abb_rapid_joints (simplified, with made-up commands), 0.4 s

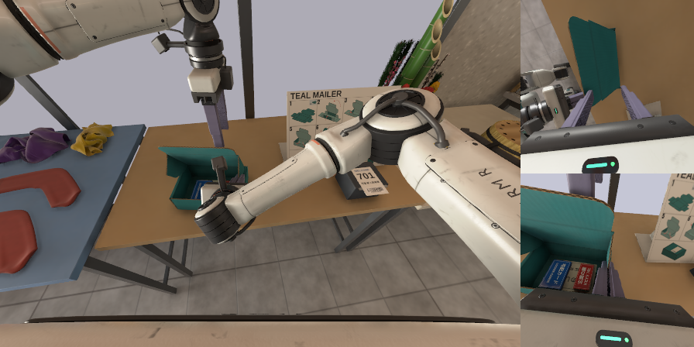R joints 90 -6 -115 104 -144 93 123, 484 62 115, 81 -3 -59, -3 -100 0, 2. L joints 106 20 -95 74 104 -96 -38, 529 103 254, -1 1 -100, 100 -2 -1, 66. Torso joints 357. Base. Head 0 50. Camera 147 -1 542, 64 0 -77, 0 -100 0
T_ROB_R: MoveAbsJ [90.1,-5.9,-114.9,104.2,-144.2,92.8,122.9], v10, fine, tool0;
T_ROB_R: g_MoveTo 2.3;
T_ROB_L: MoveAbsJ [105.9,20.4,-94.7,73.7,104.2,-95.6,-38.0], v10, fine, tool0;
T_ROB_L: g_MoveTo 66.3;
Set_torso [357.1];
Set_base [0.0,0.0,0.0];
Set_head [0.0,50.0];

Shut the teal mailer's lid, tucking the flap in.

T_ROB_R: MoveAbsJ [90.1,-5.7,-115.0,104.1,-144.4,92.5,123.0], v10, fine, tool0;
T_ROB_R: g_MoveTo 0.4;
T_ROB_L: MoveAbsJ [105.1,24.2,-96.5,83.3,103.4,-91.4,-32.6], v100, fine, tool0;
Set_head [0.2,50.0];
